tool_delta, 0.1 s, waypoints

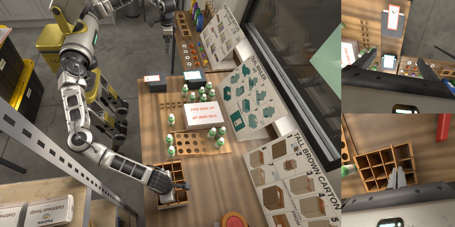R 34 834 157, 26 97 4, 15 0 -99, 2. L 1 654 893, 0 100 0, -8 0 100, 110. Base. Camera 948, 3 84 55, 100 -4 0

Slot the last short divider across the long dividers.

R495499523500496500498 L501500500 B500500500
